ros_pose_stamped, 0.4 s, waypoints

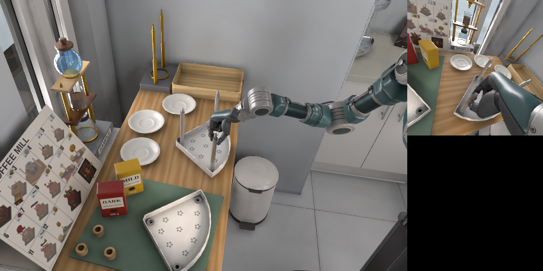R 556 -253 168, 17 21 -96, 77 -64 -1, 3, tips 15 34 124, 16 59 125, 7 44 64, -10 42 57, -22 41 52. Base. Camera 603 607 993, 0 -73 -69, -100 -4 5
pose: {position: {x: 0.5561, y: -0.2533, z: 0.1677}, orientation: {x: -0.897, y: -0.420, z: -0.122, w: 0.062}}
gripper: {position: 0.0029}
thumb: {thumb_x: 0.0149, thumb_y: 0.0337, thumb_z: 0.1238}
index: {index_x: 0.0157, index_y: 0.0589, index_z: 0.1252}
middle: {middle_x: 0.0069, middle_y: 0.0441, middle_z: 0.0635}
ring: {ring_x: -0.0098, ring_y: 0.0416, ring_z: 0.0568}
little: {little_x: -0.0215, little_y: 0.0407, little_z: 0.0517}
base: {forward: 0.0000, left: 0.0000, turn_left: 0.000}

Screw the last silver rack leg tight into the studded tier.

pose: {position: {x: 0.5543, y: -0.2508, z: 0.1647}, orientation: {x: -0.992, y: 0.008, z: -0.127, w: 0.003}}
gripper: {position: 0.0000}
thumb: {thumb_x: 0.0180, thumb_y: 0.0478, thumb_z: 0.1189}
index: {index_x: 0.0188, index_y: 0.0443, index_z: 0.1203}
middle: {middle_x: 0.0069, middle_y: 0.0446, middle_z: 0.0633}
ring: {ring_x: -0.0100, ring_y: 0.0428, ring_z: 0.0557}
little: {little_x: -0.0214, little_y: 0.0415, little_z: 0.0509}
base: {forward: -0.0001, left: 0.0001, turn_left: 0.001}
